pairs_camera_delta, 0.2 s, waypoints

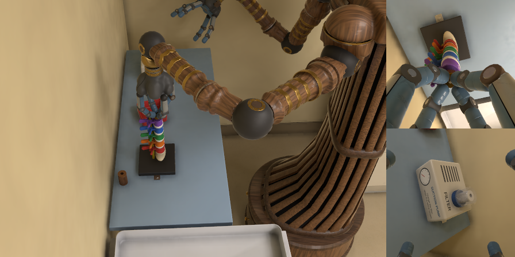R -19 -471 2066, -70 72 0, -65 -63 42, 195, tips 0 -110 179, 109 0 179, 0 109 179, -109 0 179. L -126 -57 1567, 0 71 71, 85 -37 37, 10, tips 0 14 175, 17 1 177, 1 -16 176, -16 0 176. Base. Camera 1328, 0 -71 -71

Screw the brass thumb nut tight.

R: position x=+0 y=+0 z=+0 thumb thumb_x=+0 thumb_y=+0 thumb_z=+0 index index_x=+0 index_y=+0 index_z=+0 middle middle_x=+0 middle_y=+0 middle_z=+0 ring ring_x=+0 ring_y=+0 ring_z=+0 | L: position x=+1 y=+2 z=+3 rotation rx=+0.1 ry=+17.0 rz=+16.2 grip=-10 thumb thumb_x=+0 thumb_y=-13 thumb_z=-8 index index_x=-25 index_y=-1 index_z=-16 middle middle_x=-1 middle_y=+24 middle_z=-16 ring ring_x=+22 ring_y=+0 ring_z=-15 | base forward=+0 left=+0 turn_left=+0.0
